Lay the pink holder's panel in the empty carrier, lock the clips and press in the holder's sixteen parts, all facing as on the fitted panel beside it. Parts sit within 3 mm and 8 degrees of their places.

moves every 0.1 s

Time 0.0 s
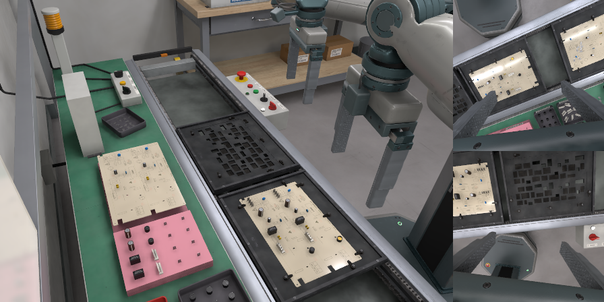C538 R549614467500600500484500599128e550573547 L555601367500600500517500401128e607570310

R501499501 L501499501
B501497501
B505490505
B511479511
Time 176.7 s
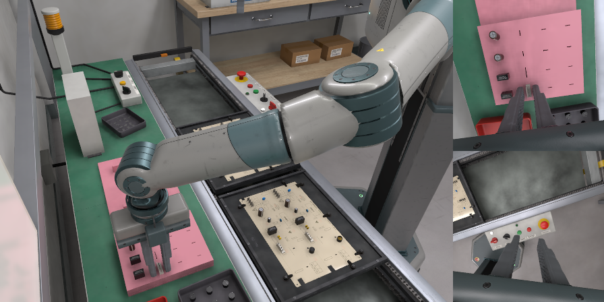C538 R513595575500600500504500600036e556542647 L467658359500600501592500539018e549562363

L502499501499500500482
hold
hold
hold
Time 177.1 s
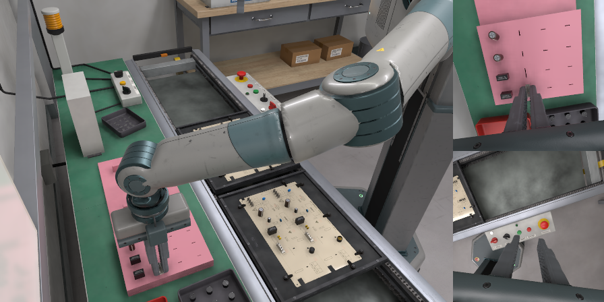C538 R513595575500600500504500600036e556542647 L468658359500600500592500539007e549562362

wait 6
L501496501
L501494501
L501489501
L502485503
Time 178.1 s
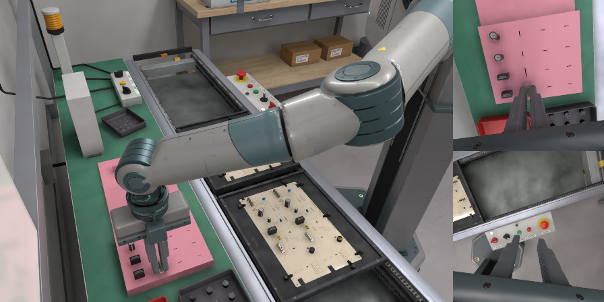C538 R513595575500600500504500600036e556542647 L468657359500600500592500539007e549562362

L505481512
L508480524
L513486541e507488494
L517494555501499500500e504491496
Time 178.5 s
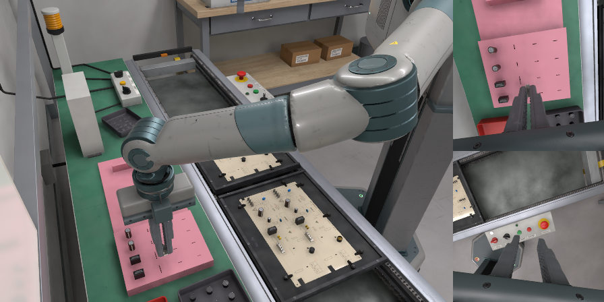C538 R513595575500600500504500600036e556542647 L470651367499600499592501540007e552558360

L520501564
L521504566
L520504567
L520504567
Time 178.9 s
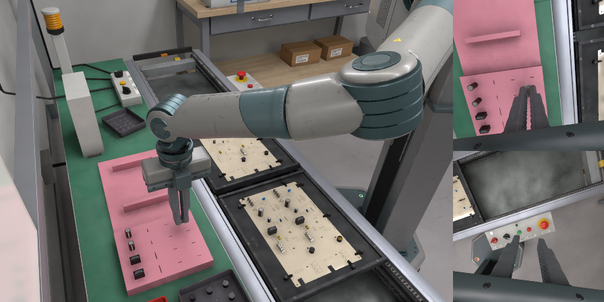C538 R513595575500600500504500600036e556542647 L477653389499600500592501540007e552557359

L521504568
L521504568500499499500
L521504568e482503515
L520504568e478504519
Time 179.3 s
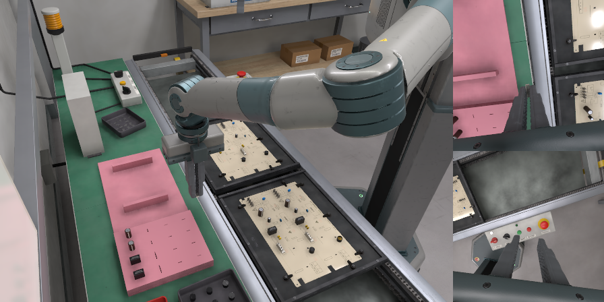C538 R513595575500600500504500600036e556542647 L483654411500600500591500541007e548558362

L520504567e477505521
L521504567501499500500e475506524
L521505567e474506526
L521505567
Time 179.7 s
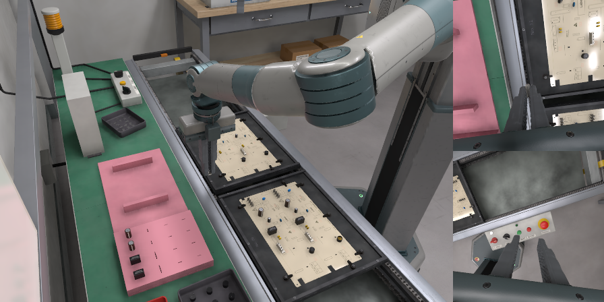C538 R513595575500600500504500600036e556542647 L490656434500600500591500542007e541560369

L520504567
L520506564
L516513552
L513520537
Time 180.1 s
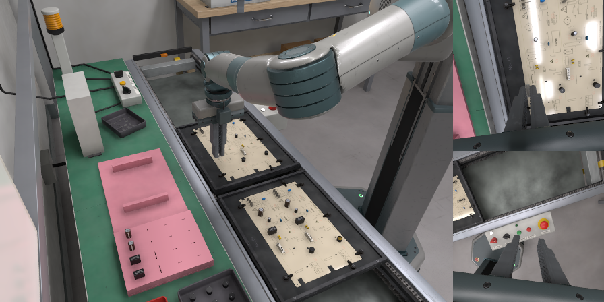C538 R513595575500600500504500600036e556542647 L496659454500600500591500542007e532563380

L507517519
L504510508
hold
hold
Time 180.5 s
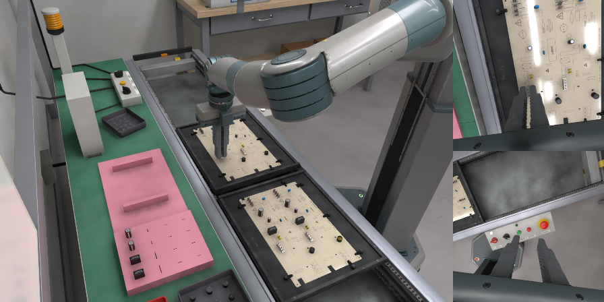C538 R513595575500600500504500600036e556542647 L497663457500600500591500542007e530567384

hold
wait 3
L500499499
hold
hold
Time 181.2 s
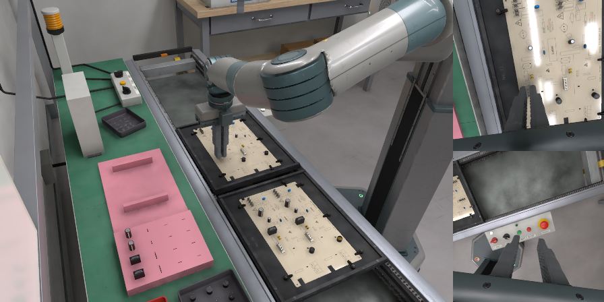C538 R513595575500600500504500600036e556542647 L497663457500600500591500542007e530567384

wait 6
L501503499
L501506499
L502508499
L501506500
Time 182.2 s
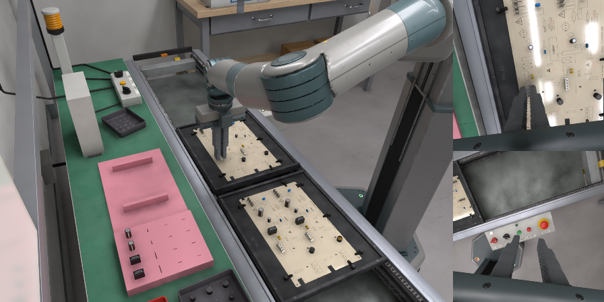C538 R513595575500600500504500600036e556542647 L497665457500600500591500542007e530568384

L501505500
L501504500
L501505500
L501504500
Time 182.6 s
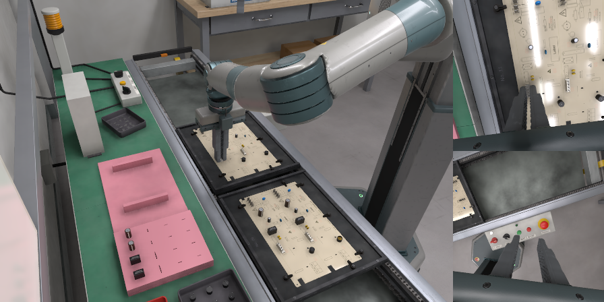C538 R513595575500600500504500600036e556542647 L497666457500600500591500542007e530569384

L501504500
hold
hold
L501502500
L502501500500500500514
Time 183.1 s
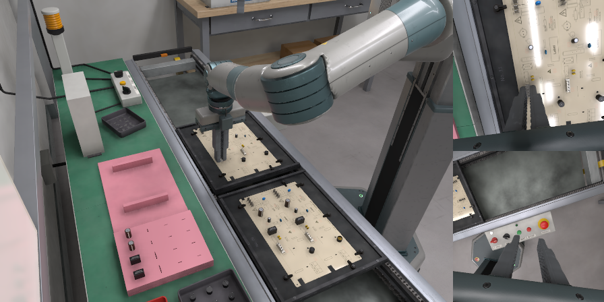C538 R513595575500600500504500600036e556542647 L497666457500600500591500542007e530569384

L502500500500500500507
hold
hold
hold
hold
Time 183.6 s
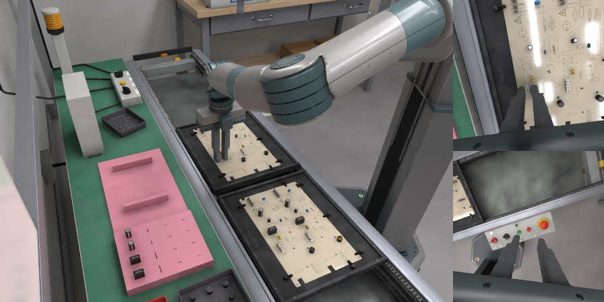C538 R513595575500600500504500600036e556542647 L497667457500600500591500542014e530569384

L500493499
L500485498
L497475492
L494471483500500500516e505480488
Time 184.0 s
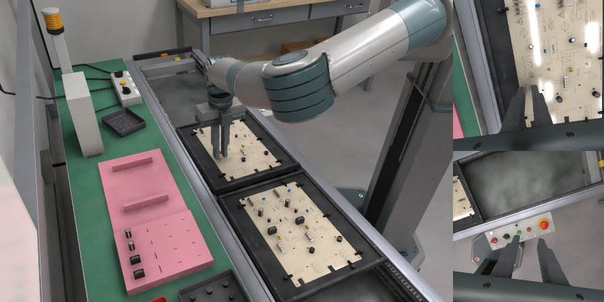C538 R513595575500600500504500600036e556542647 L496662456500600500591500542015e530567383

L486475466
L479483451
L474491440
L473493437
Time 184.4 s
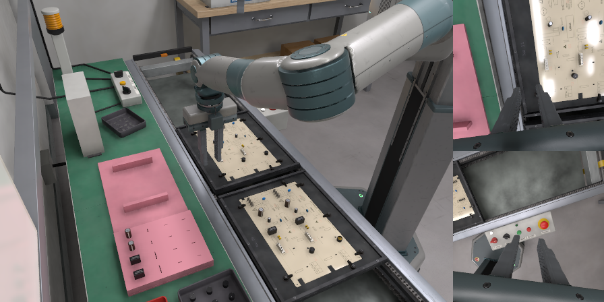C538 R513595575500600500504500600036e556542647 L489656440500600500591500542030e536561375

L472493437
L473493437
L473493437e513493486
L472494436499501501500
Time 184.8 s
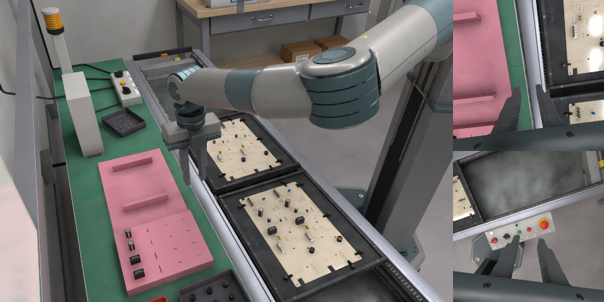C538 R513595575500600500504500600036e556542647 L480654419500600501591499542030e542559368

L472493437
L472494437
L473493438
L473493437
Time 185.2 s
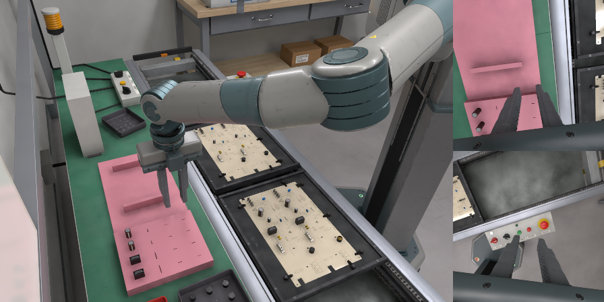C538 R513595575500600500504500600036e556542647 L471653401500600501591500541030e545558365

L473493437500501500500
L473493437
L472493438
L473495440
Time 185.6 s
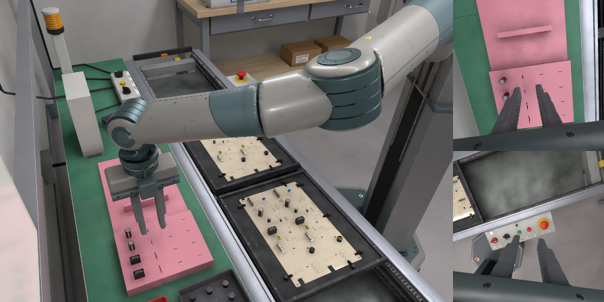C538 R513595575500600500504500600036e556542647 L460650377500600501592499540030e543559367

L477501449
L483506460
L490506476
hold
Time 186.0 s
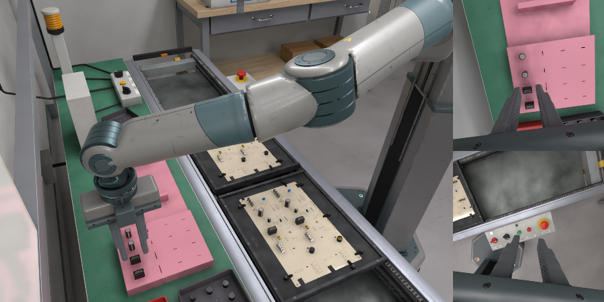C538 R513595575500600500504500600036e556542647 L454652364500600502592499540030e536563374

hold
hold
L501499501
hold
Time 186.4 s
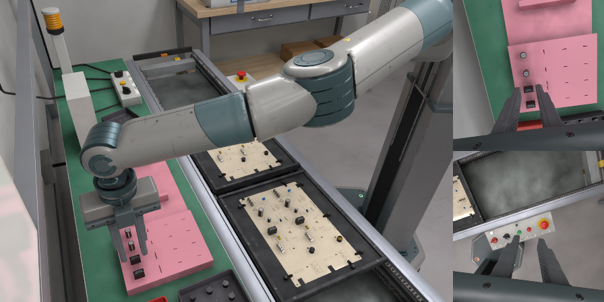C538 R513595575500600500504500600036e556542647 L454652363500600501592500540030e536563375

L501503501
L502509501
L502512501
L502511501
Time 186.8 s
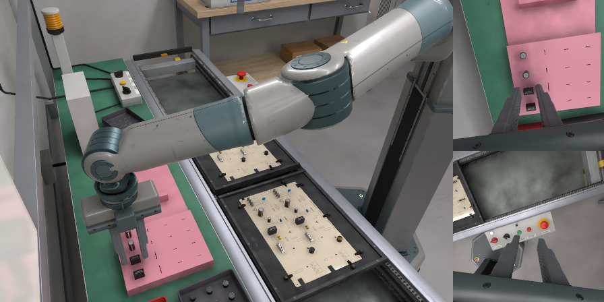C538 R513595575500600500504500600036e556542647 L454655363500600501592500540030e536564376

L501507501
hold
hold
hold
L502498501500500501485
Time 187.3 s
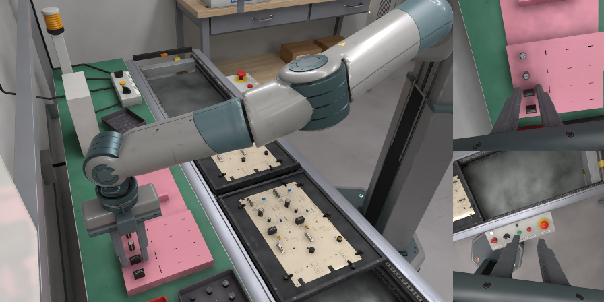C538 R513595575500600500504500600036e556542647 L454657364500600501592500540030e535566377

hold
hold
hold
hold
L501498501500500500494
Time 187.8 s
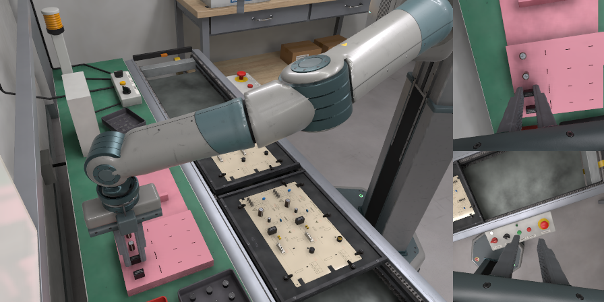C538 R513595575500600500504500600036e556542647 L454657364499600501592500540019e536565376

hold
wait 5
L502498502
hold
hold
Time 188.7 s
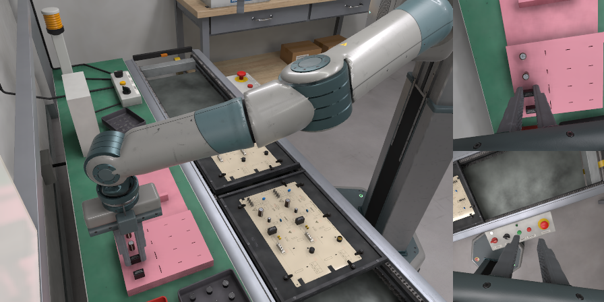C538 R513595575500600500504500600036e556542647 L454657364499600501592500540019e536565376

hold
L502496501
L502494501
L502489501
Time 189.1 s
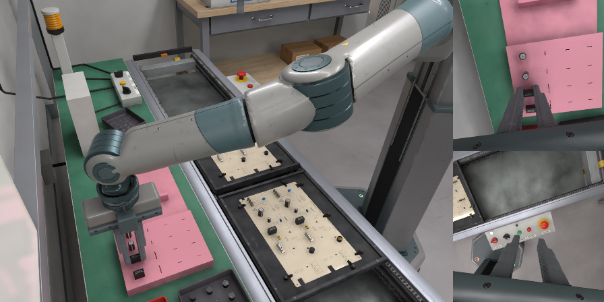C538 R513595575500600500504500600036e556542647 L454656364499600501592500540019e536565375

L503485503
L507481511
L512480522e509483486
L519485539
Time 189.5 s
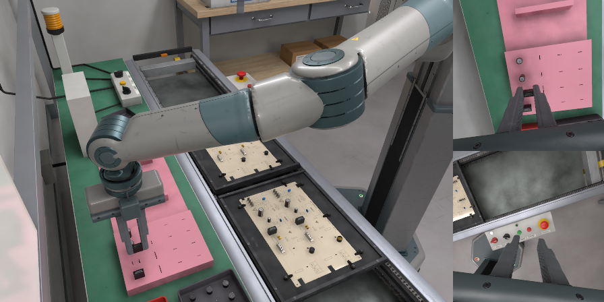C538 R513595575500600500504500600036e556542647 L455651367499600500592501540019e539561372

L526493551500500499500
L531500560
L532502563
L533503564
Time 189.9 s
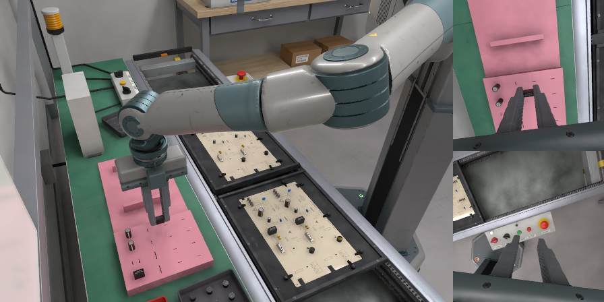C538 R513595575500600500504500600036e556542647 L464650384499600500592501540019e544557366

L532503564
L532504564501499500500
L532504564
L532504564e490501509
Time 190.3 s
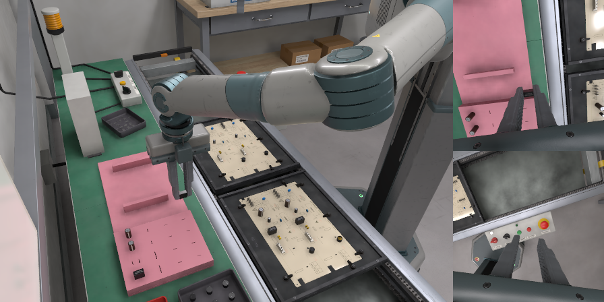C538 R513595575500600500504500600036e556542647 L476652408499600500591501541019e545557365

L532503564
L532503564
L532503563
L532504563
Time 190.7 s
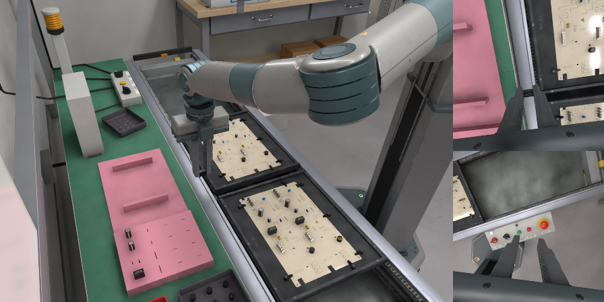C538 R513595575500600500504500600036e556542647 L486653429499600500591501541019e542558368

L532504563
L532504563500499499500e476506527
L531503563
L531503563
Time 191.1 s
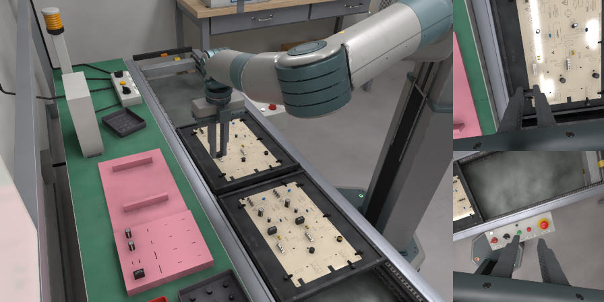C538 R513595575500600500504500600036e556542647 L497655450500600500591501542019e534560377

L532503563
L532504563501500500500
L531505560
L525512549
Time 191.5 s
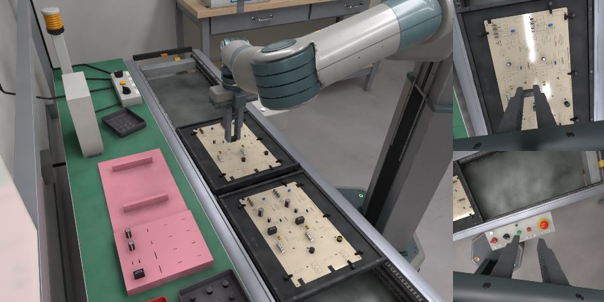C538 R513595575500600500504500600036e556542647 L507657471500600500591500542019e526565389

L518518535e486516531
L510517519
hold
L502503502
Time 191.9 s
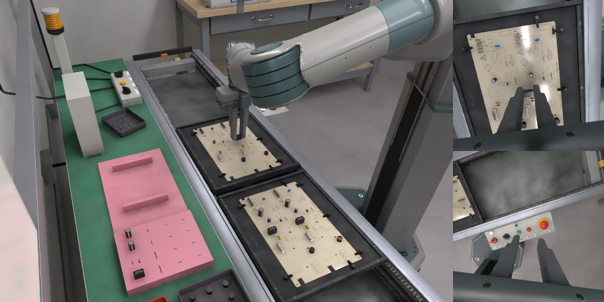C538 R513595576500600500504500600036e556542647 L510661478500600500591500542019e522569397

hold
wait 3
L501499499
L500500498
hold
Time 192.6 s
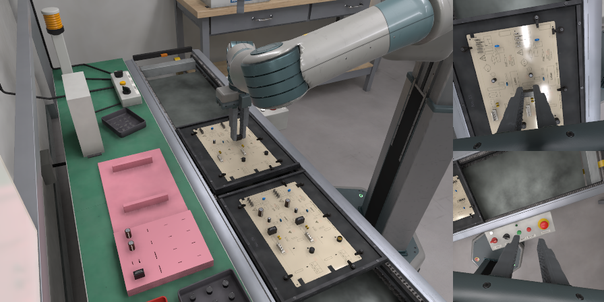C538 R513595576500600500504500600036e556542647 L510662478500600500591500542019e523569397

L500500498
hold
hold
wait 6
L501502500
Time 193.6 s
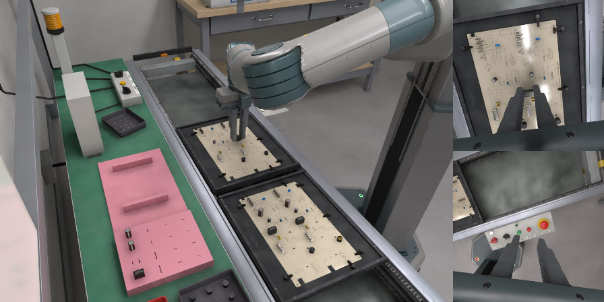C538 R513595575500600500504500600036e556542647 L510662477500600500591500542019e523569397

L501506499
L501507499
L501506499
L501504500
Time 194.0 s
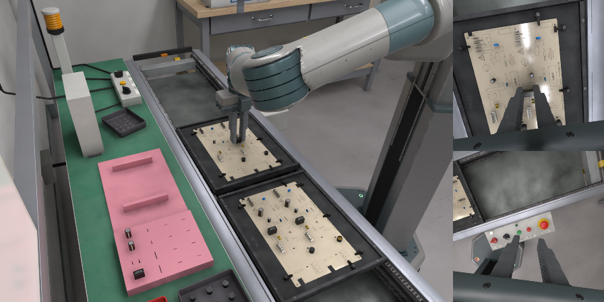C538 R513595575500600500504500600036e556542647 L510664477500600500591500542019e523570397

L501504500
L501505500
L501506500
hold
L501503500
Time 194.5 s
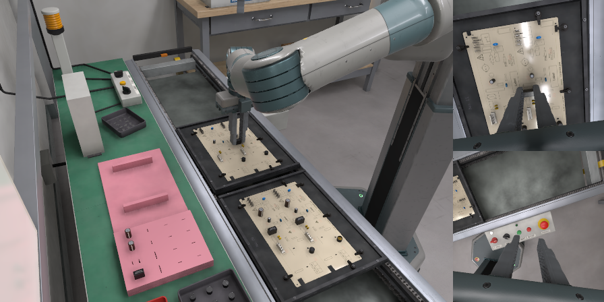C538 R513595575500600500504500600036e556542647 L510665477500600500591500542019e523571397

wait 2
L501502500
L501500500500500500514
L501500500500500500507
hold
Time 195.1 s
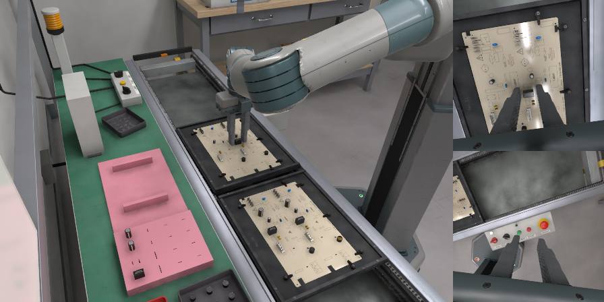C538 R513596576500600500504500600036e556542647 L510666477500600500591500542026e523572398

hold
hold
hold
hold
L500492499
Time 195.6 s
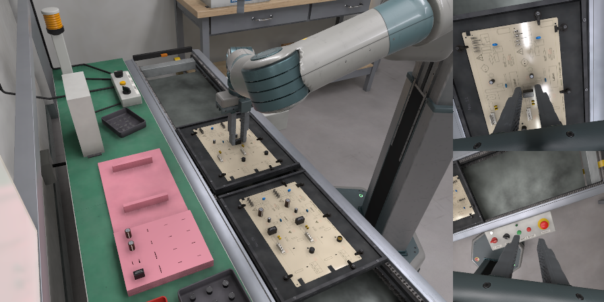C538 R513595575500600500504500600036e556542647 L510665477500600500591500542026e523571397

L500485498
L497475490
L493472480500500500504
L486477462
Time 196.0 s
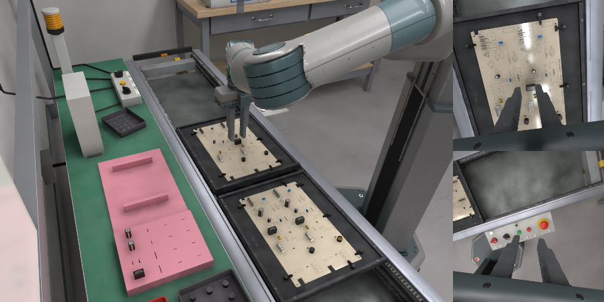C538 R513595576500600500504500600036e556542647 L509660476500600500591500542028e524567394

L479485447e520482462
L475492437e525484458
L473495433
L473495433500501500500
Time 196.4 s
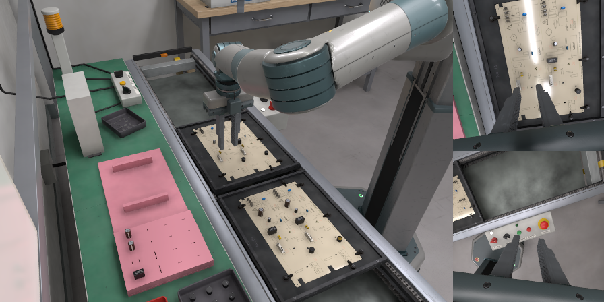C538 R513595575500600500504500600036e556542647 L501655456500600501591500542030e531562381

L473496432
L473495433
L473495433
L473495433e520492479
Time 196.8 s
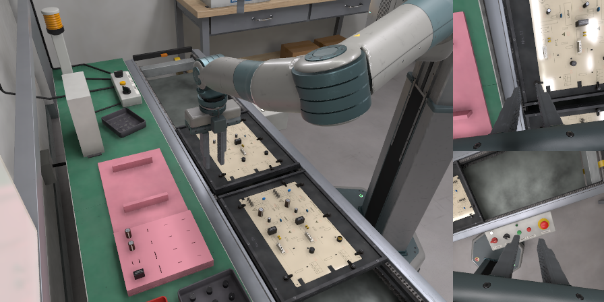C538 R513595575500600500504500600036e556542647 L493654437500600501591500541030e541559369

L472495433e518492482
L473495433499501501500e514492486
L473495434
L473495433
